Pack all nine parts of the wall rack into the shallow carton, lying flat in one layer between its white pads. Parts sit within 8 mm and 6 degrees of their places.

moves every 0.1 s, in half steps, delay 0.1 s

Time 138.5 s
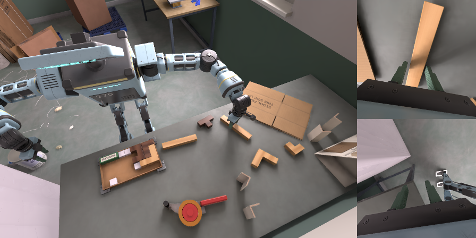C556 R301710338500600499480501598044e248647394 L571728389499600500426499432046e533653453

hold
L500500500500500500460
L500500500500500500460
L500500500500500500460
L500500500500500500465
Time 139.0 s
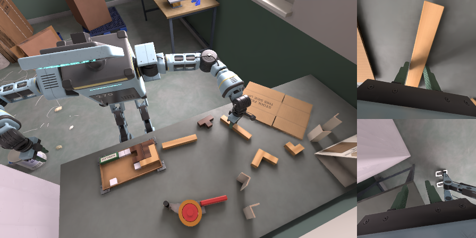C556 R301710338500600499480501598044e248647394 L571728389499600500426499432035e533653453

hold
hold
L500480500
L496458497500502500500
L475440490498508500500
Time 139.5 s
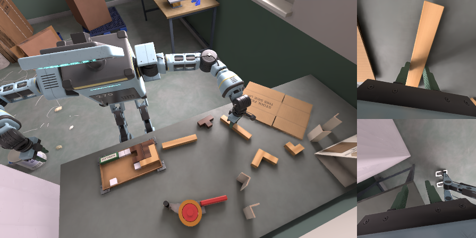C556 R301710338500600499480501598044e248647394 L571726389499600500426499432034e533653454

L451434479500516500500
L421444464500526500500
L398464454500536500500
L386476452500540500500
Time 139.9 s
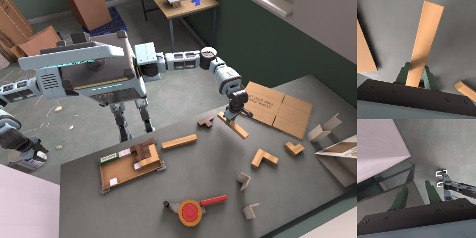C556 R301709338500600499480501598044e248647394 L560713385499600500419499442034e533651457

L382482452500540502500
L382488454500540502500
L382490454500540502500e503500458
Re500500500 L382492456500540500500e503500448
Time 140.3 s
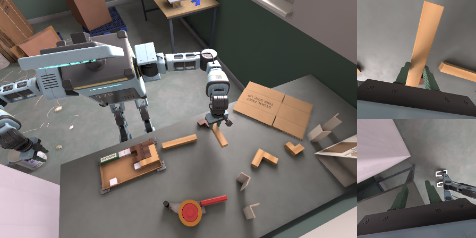C556 R301709338500600499480501598044e248647394 L535709375500600500405500470034e533652452

L382494456500540500500e500500439
L379496457500540500500e496502428
L379494457500538502500
L381500462500540502500
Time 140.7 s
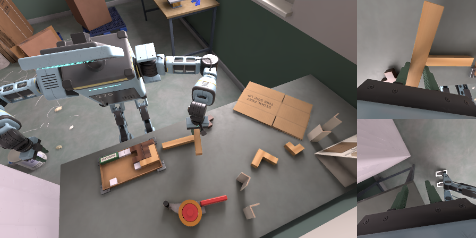C556 R301709338500600499480501598044e248647394 L508708365500600500400500500034e533652439

L381500462500540500500
L378500463500540500500
L378502463500540502500e464504403
L378504463500540502500e456500401
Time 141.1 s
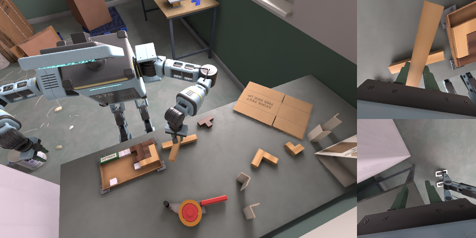C556 R301709338500600499480501598044e248647394 L482708357500600501405500530034e528654419

L380502466500540500500e448502402
L380504467500540500500e435506402
L378506467498538500500e429506407
L377510469498540500500e420506411
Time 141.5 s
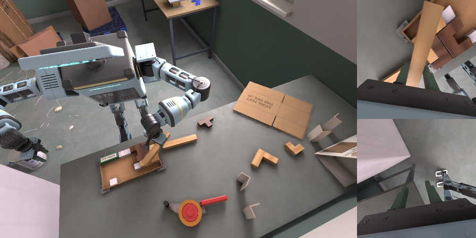C556 R301709338500600499480501598044e248647394 L455709350500600501419499558034e516654397

L379510471500540502500e416506421
L379512471500538502500
L381514474500538500500
L388516477500536500500
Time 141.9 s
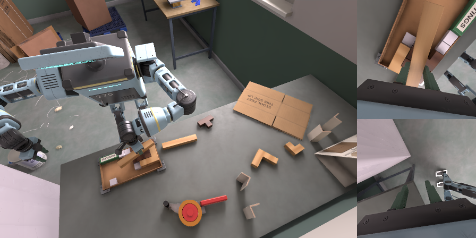C556 R301709338500600499480501598044e248647394 L428711343500600501440499580034e497656378

L404520480498532502500
L430524484498524502500
L453524490500516500500
L476516496
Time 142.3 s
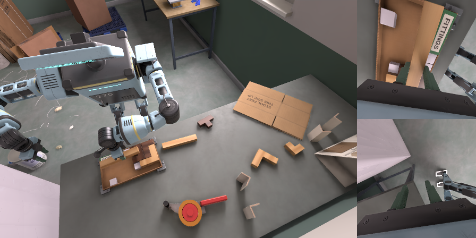C556 R301710338500600499480501598044e248647394 L406716339500600501461499592034e478659369

L494504499
hold
hold
hold
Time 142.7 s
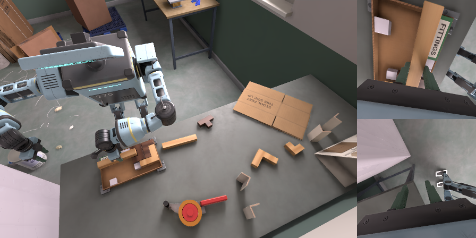C556 R301709338500600499480501598044e248647394 L403718339500600501463499593034e475660368

hold
L500500500
L500504500
L500508500498502502500
L500510500
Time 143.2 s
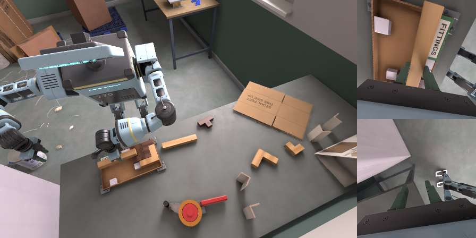C556 R301710338500600499480501598044e248647394 L403719339500600501464499593034e475660368

L502510500500500500500
L500510500
L500510500
L500512500
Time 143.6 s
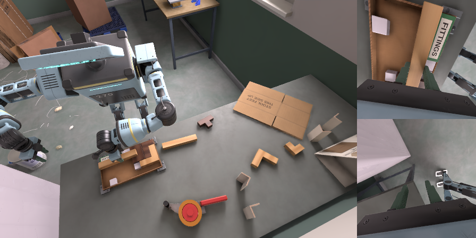C556 R301709338500600499480501598044e248647394 L403721339500600500464500593035e475661368

L500512500
L500510500
L500510500
L500510500
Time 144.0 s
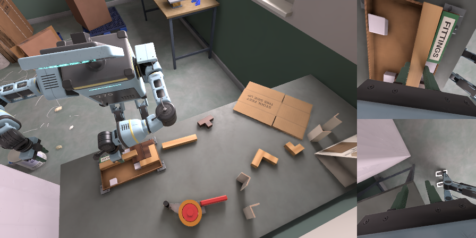C556 R301710338500600499480501598044e248647394 L403723339500600500464500593034e475663368

L500510502
L500510502
L500508500
L500504500
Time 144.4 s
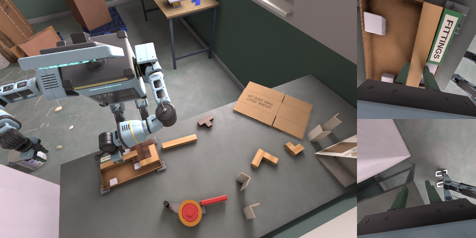C556 R301710338500600499480501598044e248647394 L403726339499600500464500593034e475664369

hold
hold
L500502500500500498510
hold
hold
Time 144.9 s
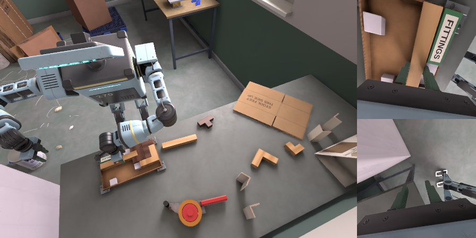C556 R301710338500600499480501598044e248647394 L403726339499600500464500593041e475664369

hold
hold
hold
L498482500
L498464502500500500511
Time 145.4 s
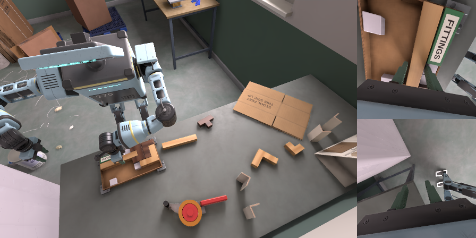C556 R301710338500600499480501598044e248647394 L403726339500600500464500593044e475664369

L495456505
L493460507
L495476503
L498492502
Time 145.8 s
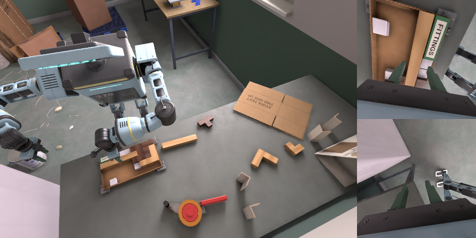C556 R301709338500600499480501598044e248647394 L402717340500600500464500593055e475660368

hold
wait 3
B500501500
B502505498
B504510495
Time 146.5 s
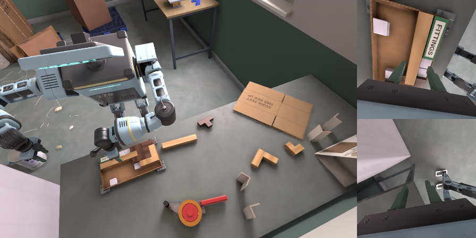C556 R301710338500600499480501598044e248647394 L402717340500600500464500593055e475660368

B506515493
B508519492
B510523490
B511527488
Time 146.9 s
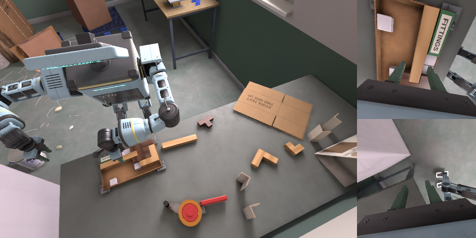C556 R306710339500600499482501598044e253647395 L407717338500600500466500594055e479660365

B512530486
B513532485
B514534485
B515536484
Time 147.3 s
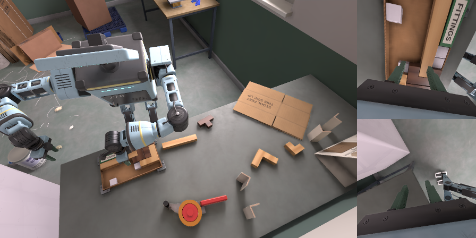C556 R316709340500600499486501599044e265647398 L417717335500600500470500595055e490660358

B515536484
B515536484
B515535484
B514533485
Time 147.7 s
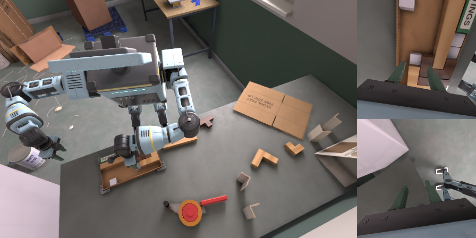C556 R328709340500600499491501600044e279647401 L428717330500600500475500597055e502660350

B513531486
B512528487
B510525489
B509521491
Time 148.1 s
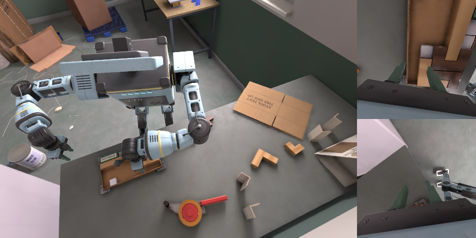C556 R337709339500600499496501600044e292647402 L437717325500600500479500598055e512660342

B507517492
B505512494
B503507497
hold
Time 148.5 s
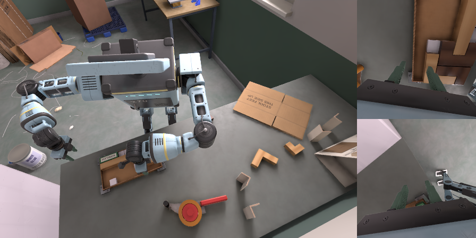C556 R342709339500600499498501600044e299647403 L442717322500600500481500598055e518660337

L498500500
hold
hold
hold
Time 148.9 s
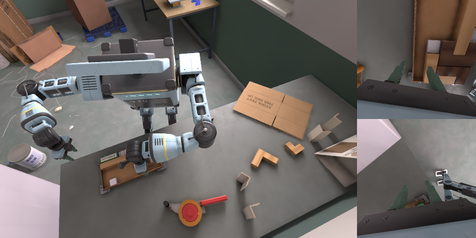C556 R342710339500600499498501600044e300647403 L442717322500600500481500598055e518660337

L517482497500496500500
L538466492500490500500
L565462487500484500500
L590466485500478500500
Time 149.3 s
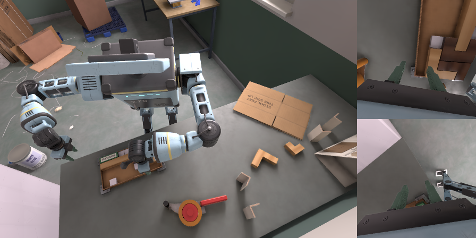C556 R342710339500600499498501600044e300647403 L448712321500600500476500597055e522658337

L607468482500472500500
L614474483500470500500
L616478487502470500500
L615482489502470500500
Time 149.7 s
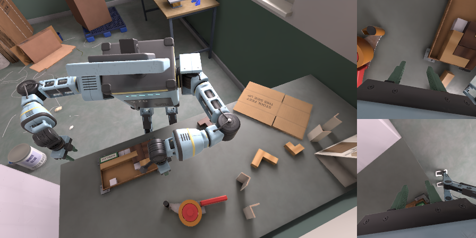C556 R342710339500600499498501600044e300647403 L471706317500600500456500590055e542654343

L617484489500470500500
L617486493500470500500e581484558
L618488498500470498500e576486564
L618490498500470498500
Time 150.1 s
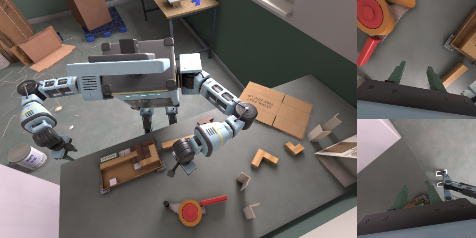C556 R342710339500600499498501600044e300647403 L497702315499600500437500577055e561652354

L618492500500468500500
L619494504500468500500
L618494508500468500500
L618494512500470500500
